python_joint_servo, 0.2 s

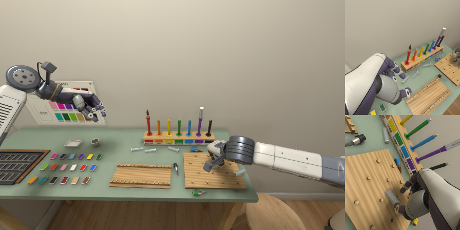R joints 77 51 -89 117 40 -68 47, 552 -181 53, 12 -23 -97, 92 40 2, 14, tips 15 26 124, 15 67 125, 6 43 74, -10 40 66, -22 39 59. L joints 61 49 -26 83 94 -90 21, 585 279 262, -26 -57 -78, -95 31 8, 13, tips 15 -27 124, 15 -66 126, 6 -43 74, -10 -40 66, -21 -39 60. Torso joints 627. Base. Camera 139 1 558, 84 1 -55, 1 -100 0
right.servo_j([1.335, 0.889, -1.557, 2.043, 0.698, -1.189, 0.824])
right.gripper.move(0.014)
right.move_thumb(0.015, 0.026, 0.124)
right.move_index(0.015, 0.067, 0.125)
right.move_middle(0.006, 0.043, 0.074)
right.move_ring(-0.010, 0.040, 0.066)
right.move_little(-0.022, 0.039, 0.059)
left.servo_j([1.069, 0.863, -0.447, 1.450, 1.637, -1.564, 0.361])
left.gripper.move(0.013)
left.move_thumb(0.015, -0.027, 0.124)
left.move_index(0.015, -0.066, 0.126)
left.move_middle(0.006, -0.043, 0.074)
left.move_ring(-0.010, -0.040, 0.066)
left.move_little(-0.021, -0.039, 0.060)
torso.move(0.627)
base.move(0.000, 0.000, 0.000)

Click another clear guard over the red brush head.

right.servo_j([1.340, 0.943, -1.503, 2.017, 0.854, -1.093, 0.827])
right.gripper.move(0.010)
right.move_thumb(0.015, 0.030, 0.123)
right.move_index(0.015, 0.063, 0.124)
right.move_middle(0.006, 0.043, 0.073)
right.move_ring(-0.010, 0.040, 0.065)
right.move_little(-0.021, 0.039, 0.058)
left.move_thumb(0.015, -0.026, 0.124)
